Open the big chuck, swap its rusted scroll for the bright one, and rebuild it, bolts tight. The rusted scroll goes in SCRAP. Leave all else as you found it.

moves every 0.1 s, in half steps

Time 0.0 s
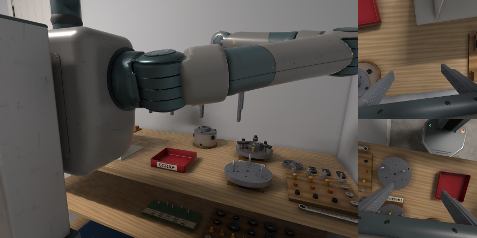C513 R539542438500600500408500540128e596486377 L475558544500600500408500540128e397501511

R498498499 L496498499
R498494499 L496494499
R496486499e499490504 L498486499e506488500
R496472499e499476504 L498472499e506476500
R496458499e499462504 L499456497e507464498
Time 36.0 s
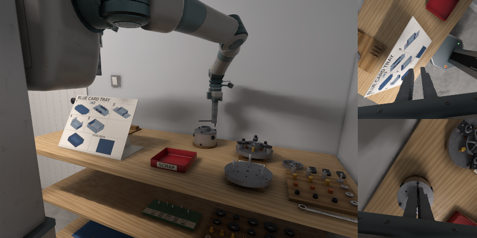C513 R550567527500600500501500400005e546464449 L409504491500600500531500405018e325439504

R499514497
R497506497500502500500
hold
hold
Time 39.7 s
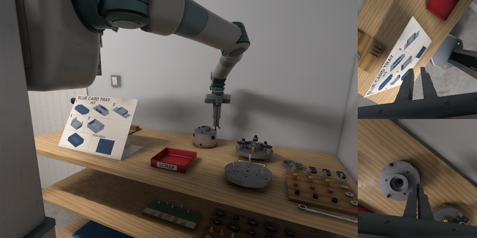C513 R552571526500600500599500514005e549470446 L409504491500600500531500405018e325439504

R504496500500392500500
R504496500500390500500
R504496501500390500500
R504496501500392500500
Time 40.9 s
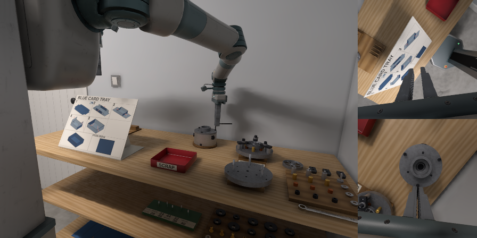C513 R554571527500600500495500600005e547472448 L409504491500600500531500405018e325439504

hold
R499490497
R499478497
R497454497500492500500
R497430492500480500500
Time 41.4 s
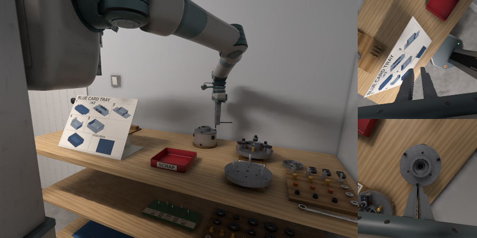C513 R554568528500600500495500600005e548470447 L409504491500600500531500405018e325439504

R493398485500466500500
R489372472500458500500
R480358456499450502500
R473354436497448501500
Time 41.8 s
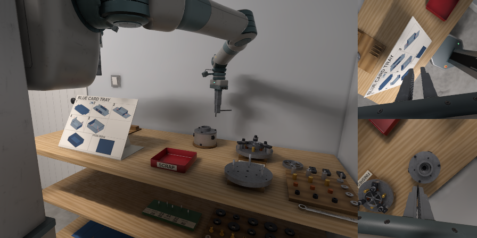C513 R553549524500600500473500596005e554459441 L409504491500600500531500405018e325439504

R466364414497444501500
R458376398497444501500
R451394381497444501500e549440405
R447408370497444501500
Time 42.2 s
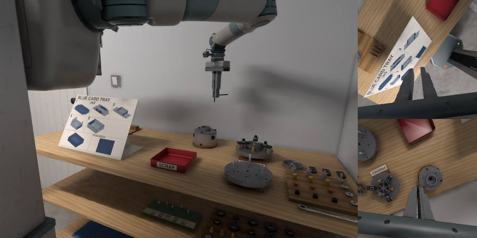C513 R548530511500600500447500585005e564447425 L409504491500600500531500405018e325439504

R442424360497444501500
R440434355497444501500
R437446350497444501500
R438454348497444501500e531492403
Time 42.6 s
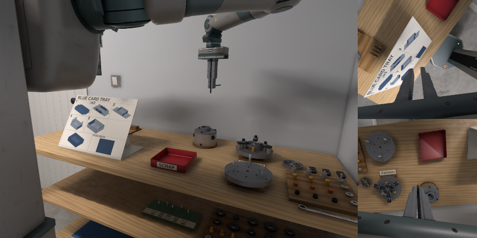C513 R537516485501600501420500559005e571442407 L409503491500600500531500405018e325440504

R437462345497444501500
R438468348497446501500
R440476359497450501500
R449482380496458500500
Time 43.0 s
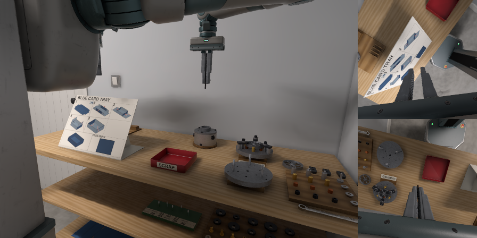C513 R527510460501600501405500531005e576443390 L409503491500600500531500405018e325440504

R466488421496472500500
hold
hold
hold
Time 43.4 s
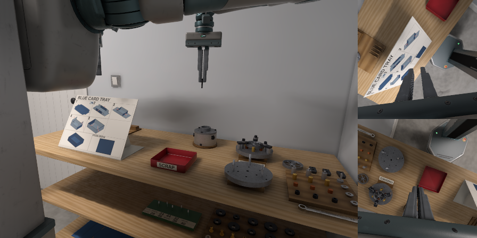C513 R523508451500600500402500519005e577444385 L409503491500600500531500405018e325440504

hold
hold
hold
R495498496
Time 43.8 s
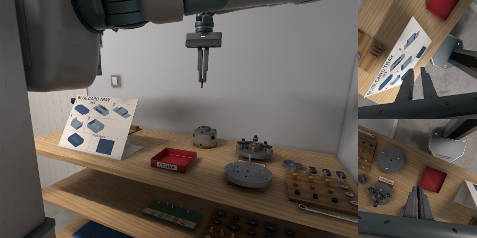C513 R523509451500600499402500519005e577444385 L409504491500600500531500405018e325440504

hold
R494498498
hold
hold
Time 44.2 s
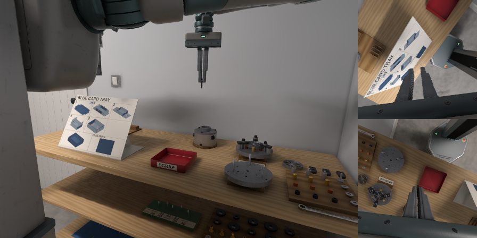C513 R523509451500600499402500519005e577444385 L409504491500600500531500405018e325440504

hold
B500500499
B500500493
B500500480
B500500466
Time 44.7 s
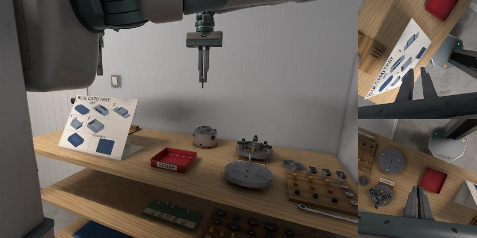C513 R524508448500600499402501522005e577444381 L411504491500600500529500404018e328440506

B499501453
B499501442
B499501433
B499501427
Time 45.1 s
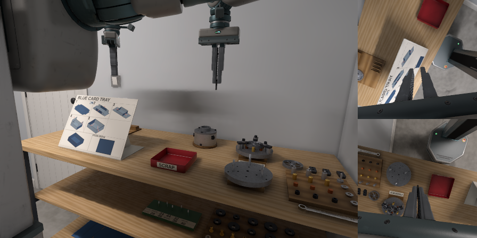C513 R535509428500600499407500537005e576444354 L431504489500600500513500401018e351440517

B499501424
B499501424
B500501426
B500501431
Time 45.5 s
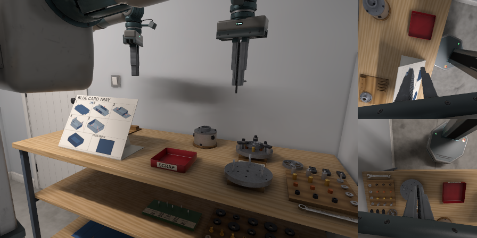C513 R544509402500600500416500554005e568444317 L453504482500600500494500400018e384440526

B500501439
B499500449
B499500461
B499500475
